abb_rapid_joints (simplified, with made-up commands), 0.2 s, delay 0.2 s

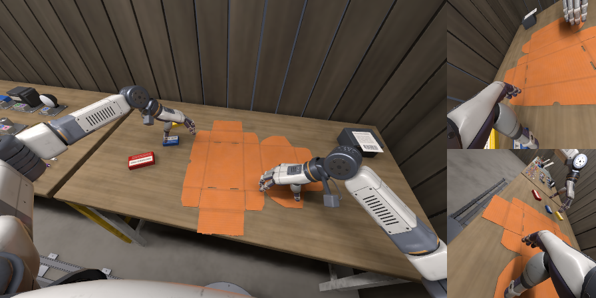R joints 30 41 -37 116 72 -78 -31, 438 -121 60, 0 0 -100, 18 98 0, 96, tips 15 -12 123, 21 106 124, 4 106 125, -13 107 122, -28 104 102. L joints 66 55 -70 83 97 -57 -35, 609 279 97, 0 0 -100, -58 81 0, 96, tips 15 12 123, 21 -106 124, 4 -106 125, -13 -107 122, -28 -104 102. Torso joints 680. Base. Camera 128 14 590, 66 11 -74, 17 -99 0
T_ROB_R: MoveAbsJ [29.7,41.0,-36.6,115.8,72.4,-78.2,-31.3], v10, fine, tool0;
T_ROB_R: g_MoveTo 96.0;
T_ROB_R: Set_thumb [15.0,-12.0,123.1];
T_ROB_R: Set_index [21.1,105.6,124.2];
T_ROB_R: Set_middle [4.0,106.3,125.3];
T_ROB_R: Set_ring [-12.5,106.7,121.6];
T_ROB_R: Set_little [-28.1,104.4,102.2];
T_ROB_L: MoveAbsJ [66.4,55.3,-69.9,83.2,97.4,-57.2,-35.1], v10, fine, tool0;
T_ROB_L: g_MoveTo 96.0;
T_ROB_L: Set_thumb [15.1,12.0,123.1];
T_ROB_L: Set_index [21.1,-105.7,124.2];
T_ROB_L: Set_middle [4.0,-106.2,125.3];
T_ROB_L: Set_ring [-12.5,-106.9,121.5];
T_ROB_L: Set_little [-28.1,-104.4,102.2];
Set_torso [680.2];
Set_base [0.0,0.0,0.0];

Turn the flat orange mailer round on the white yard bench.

T_ROB_R: MoveAbsJ [28.4,41.0,-37.2,114.9,71.4,-76.6,-32.7], v30, fine, tool0;
T_ROB_R: Set_thumb [14.9,-12.0,123.1];
T_ROB_L: MoveAbsJ [63.0,51.0,-70.5,74.3,103.3,-57.9,-52.8], v200, fine, tool0;
Set_base [0.0,-0.1,0.0];
